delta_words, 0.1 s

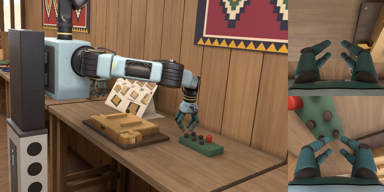R 225 437 1339, -3 99 10, -97 0 -24, 22, tips 18 -20 130, 19 18 130, -19 18 130, -19 -18 130. L -240 379 1690, 0 100 0, 59 0 -80, 25, tips 18 20 131, 19 -21 131, -19 -21 131, -19 21 131. Base. Camera 1313, 1 22 98, 100 -6 0

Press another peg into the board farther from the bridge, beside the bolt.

R down 18 tipaway 0 open 4t500498501i500504501m500504501r500496501 L right 0 open 1t500500500i500500500m500500500r500500500 B500500500
